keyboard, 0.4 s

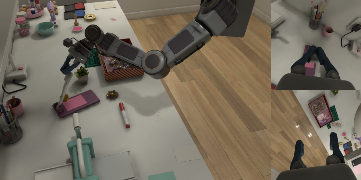R 52 286 1199, -15 98 -16, -99 -15 -3, 72. L -269 582 785, -65 62 -44, -56 0 83, 0. Base. Camera 775, 0 66 76, 100 0 0

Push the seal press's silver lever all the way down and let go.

L> d22 f26 w16
